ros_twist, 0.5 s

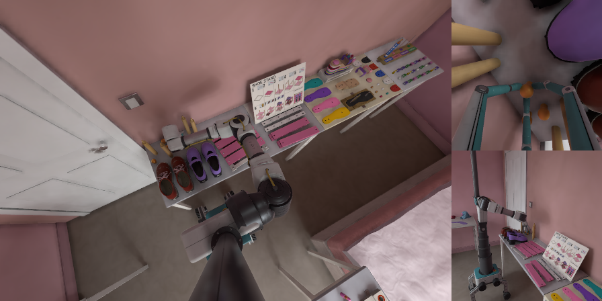R 621 45 37, 28 0 -96, -48 87 -14, 23, tips 0 -19 198, 16 9 198, -15 8 198. Base. Camera 39 -29 1146, 32 -16 -93, -44 -90 0

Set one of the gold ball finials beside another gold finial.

twist: {linear: {x: 0.000, y: 0.000, z: -0.026}, angular: {x: 0.00, y: 0.00, z: 0.00}}
gripper: {position: 0.009}
thumb: {thumb_x: 0.000, thumb_y: 0.000, thumb_z: 0.000}
index: {index_x: 0.000, index_y: 0.000, index_z: 0.000}
middle: {middle_x: 0.000, middle_y: 0.000, middle_z: 0.000}
cmd_vel: {linear: {x: 0.000, y: 0.000}, angular: {z: 0.000}}
